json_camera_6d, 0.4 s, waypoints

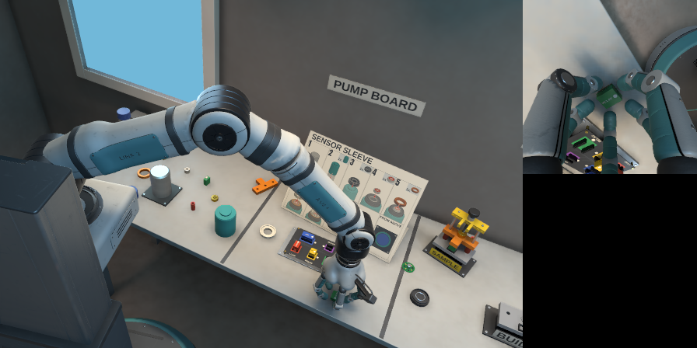R 194 311 1125, -7 74 67, -89 -34 29, 40, tips 0 -28 147, 27 -9 147, 16 23 147, -17 23 147, -27 -9 147. Base. Camera 1754, 6 -74 -67
{"arm": {"position": [0.194, 0.311, 1.125], "rotation": [-0.442, 0.576, -0.688, -0.894, -0.342, 0.288], "gripper": 0.040, "thumb": [0.000, -0.028, 0.147], "index": [0.027, -0.009, 0.147], "middle": [0.016, 0.023, 0.147], "ring": [-0.017, 0.023, 0.147], "little": [-0.027, -0.009, 0.147]}, "base": [0.000, 0.000, 0.000]}

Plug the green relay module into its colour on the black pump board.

{"arm": {"position": [0.194, 0.312, 1.126], "rotation": [-0.442, 0.576, -0.687, -0.894, -0.341, 0.289], "gripper": 0.035, "thumb": [0.000, -0.024, 0.147], "index": [0.023, -0.007, 0.147], "middle": [0.014, 0.020, 0.147], "ring": [-0.014, 0.019, 0.147], "little": [-0.023, -0.008, 0.147]}, "base": [0.000, 0.000, 0.000]}
